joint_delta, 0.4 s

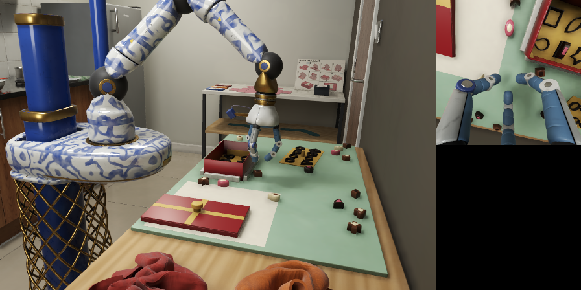R joints -29 36 -32 101 19 52 -86, 519 26 106, -4 -6 -100, 25 97 -7, 31, tips 0 -24 147, 21 12 146, -21 12 147. Torso joints 506. Base. Camera 672 -929 424, -27 92 -29, 96 28 2

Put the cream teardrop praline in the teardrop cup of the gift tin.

R565622448352557564694499t500500500i499500500m500500500 B500500500
